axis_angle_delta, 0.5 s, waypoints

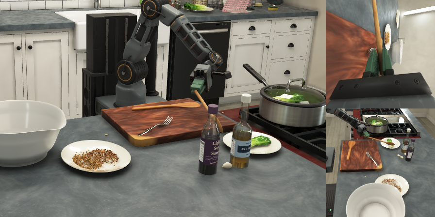R 508 47 1071, 57 -74 -36, 19 -30 93, 11. Camera 2032 -1020 1638, -81 49 -33, 50 86 5

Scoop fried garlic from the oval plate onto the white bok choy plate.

position: -5.1 -11.2 -0.1; rotation: 0.11 -0.12 -0.99 10.2; gripper: 0.0
